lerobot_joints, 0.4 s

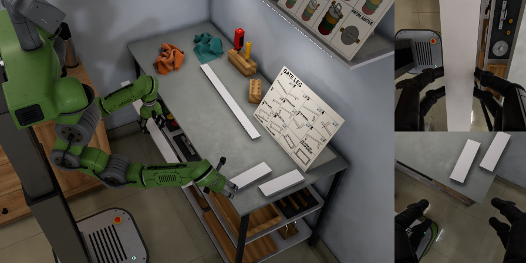R joints 36 -25 75 56 65 -115 67, 501 -364 190, 43 25 -87, 49 -87 0, 100, tips 18 -58 146, 18 58 147, -18 58 147, -18 -58 147. L joints -19 -19 44 90 68 -157 -94, 404 88 138, 0 0 -100, 100 -1 0, 38, tips 19 25 145, 18 -29 146, -18 -28 146, -18 26 145. Torso joints 779. Base. Camera 21 -1138 1463, 30 61 -73, 89 -45 -1
{"right_j1.pos": 36.4, "right_j2.pos": -24.5, "right_j3.pos": 75.3, "right_j4.pos": 56.3, "right_j5.pos": 65.2, "right_j6.pos": -114.5, "right_j7.pos": 66.9, "right_grip.pos": 79, "right_thumb_x.pos": 18.4, "right_thumb_y.pos": -58.0, "right_thumb_z.pos": 146.5, "right_index_x.pos": 18.4, "right_index_y.pos": 57.6, "right_index_z.pos": 146.8, "right_middle_x.pos": -18.4, "right_middle_y.pos": 57.6, "right_middle_z.pos": 146.8, "right_ring_x.pos": -18.4, "right_ring_y.pos": -57.8, "right_ring_z.pos": 146.8, "left_j1.pos": -18.7, "left_j2.pos": -18.7, "left_j3.pos": 44.2, "left_j4.pos": 90.4, "left_j5.pos": 67.8, "left_j6.pos": -156.8, "left_j7.pos": -94.0, "left_grip.pos": 30, "left_thumb_x.pos": 18.8, "left_thumb_y.pos": 25.3, "left_thumb_z.pos": 144.7, "left_index_x.pos": 18.4, "left_index_y.pos": -28.6, "left_index_z.pos": 145.5, "left_middle_x.pos": -18.4, "left_middle_y.pos": -28.0, "left_middle_z.pos": 145.5, "left_ring_x.pos": -18.4, "left_ring_y.pos": 25.9, "left_ring_z.pos": 145.0, "t1.pos": 778.7, "forward.pos": 0.0, "left.pos": 0.0, "turn_left.pos": 0.0}

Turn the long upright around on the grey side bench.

{"right_j1.pos": 36.3, "right_j2.pos": -24.3, "right_j3.pos": 74.7, "right_j4.pos": 56.3, "right_j5.pos": 64.9, "right_j6.pos": -114.0, "right_j7.pos": 66.4, "right_grip.pos": 79, "right_thumb_x.pos": 18.4, "right_thumb_y.pos": -58.2, "right_thumb_z.pos": 147.1, "right_index_x.pos": 18.4, "right_index_y.pos": 57.5, "right_index_z.pos": 146.9, "right_middle_x.pos": -18.4, "right_middle_y.pos": 57.5, "right_middle_z.pos": 146.9, "right_ring_x.pos": -18.4, "right_ring_y.pos": -58.5, "right_ring_z.pos": 146.9, "left_j1.pos": -16.5, "left_j2.pos": -13.3, "left_j3.pos": 42.9, "left_j4.pos": 85.4, "left_j5.pos": 65.3, "left_j6.pos": -153.9, "left_j7.pos": -98.4, "left_grip.pos": 18, "left_thumb_x.pos": 18.5, "left_thumb_y.pos": -20.9, "left_thumb_z.pos": 116.6, "left_index_x.pos": 18.4, "left_index_y.pos": 34.2, "left_index_z.pos": 95.3, "left_middle_x.pos": -18.4, "left_middle_y.pos": 34.1, "left_middle_z.pos": 94.2, "left_ring_x.pos": -18.4, "left_ring_y.pos": -34.4, "left_ring_z.pos": 97.5, "t1.pos": 781.9, "forward.pos": -0.1, "left.pos": 0.0, "turn_left.pos": 0.0}
